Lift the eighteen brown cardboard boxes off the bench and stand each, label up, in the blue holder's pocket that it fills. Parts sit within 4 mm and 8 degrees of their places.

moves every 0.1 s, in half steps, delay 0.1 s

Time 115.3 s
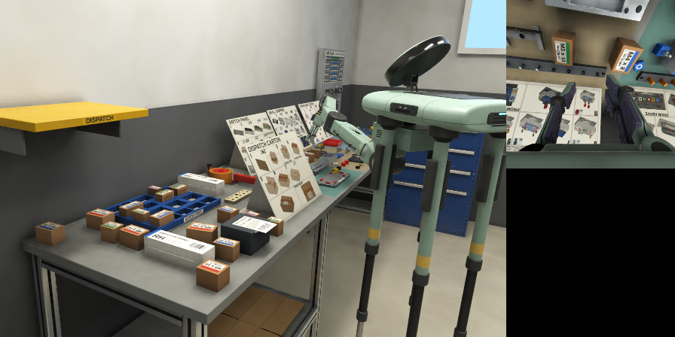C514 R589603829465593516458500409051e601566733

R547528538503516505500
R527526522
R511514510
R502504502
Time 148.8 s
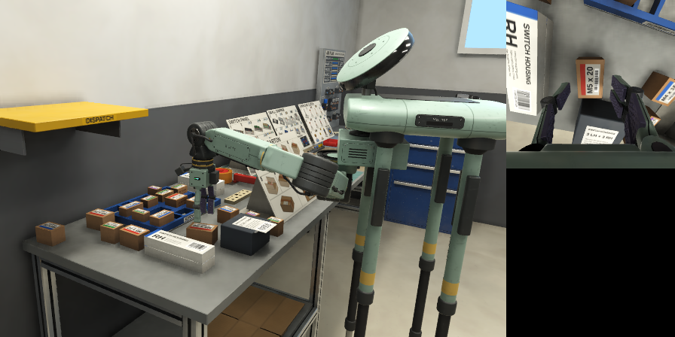C514 R463609538500600500525500597069e539562489

R500500500
hold
R500506500
R500518500
R500532500
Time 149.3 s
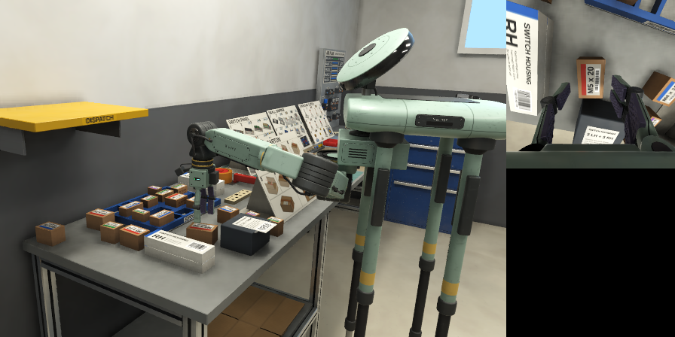C514 R463610537500600500525500597069e539563489

R500544500
R500546502
R500536500
R500522500500500500476
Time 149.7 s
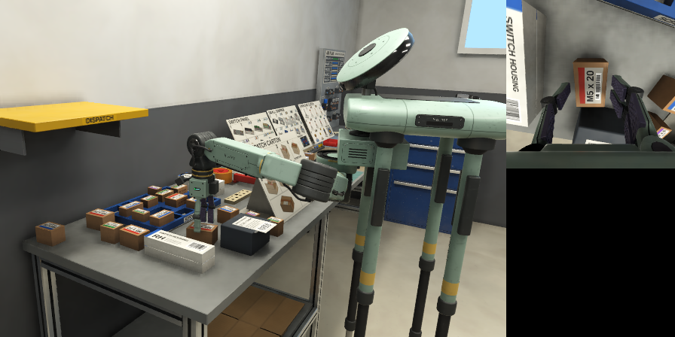C514 R463619538500600500525500597069e538567488

R500510500
R500504500
hold
hold
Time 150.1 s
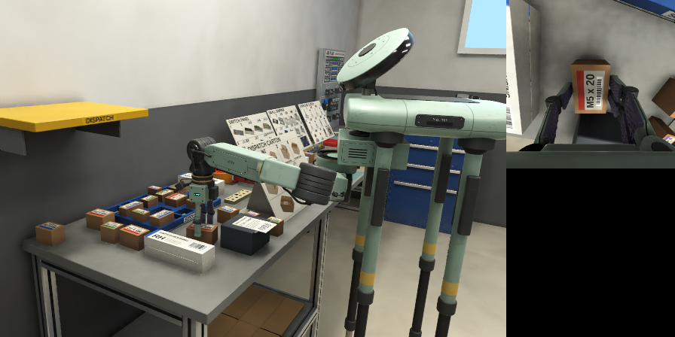C514 R463621538500600500525500597054e538567488

hold
hold
hold
R500484500
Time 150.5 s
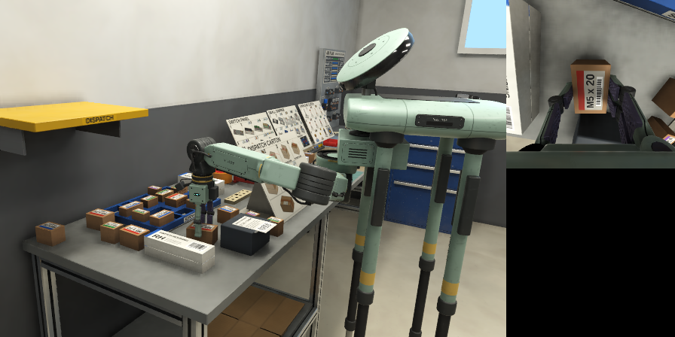C514 R463621538500600500525500597054e538567488

R500464500
R498436502
R493420507
R476420523500492500500
